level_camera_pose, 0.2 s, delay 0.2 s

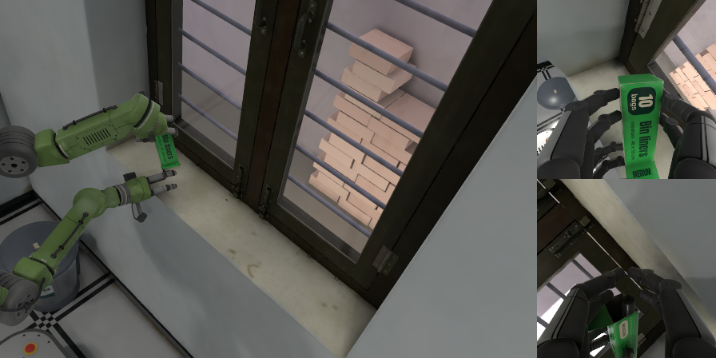R -152 1016 933, 70 27 66, -59 74 33, 3, tips 18 -9 147, 18 10 147, -18 28 147, -18 -28 147. L -208 913 1033, 0 78 63, 95 -19 24, 48, tips 19 48 146, 18 -16 146, -18 -13 146, -18 51 147. Camera 1069, 11 71 69, 99 -15 0
R462754483570527566441574533003t500500500i500500500m500500500r500500500 L448728508500578563595481524048t500500500i500500500m500500500r500500500

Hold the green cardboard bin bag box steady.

R462755483570524568440571536003m500501500r500499500 L449727507498574567596482523033t500489500i500515494m500515494r500488500
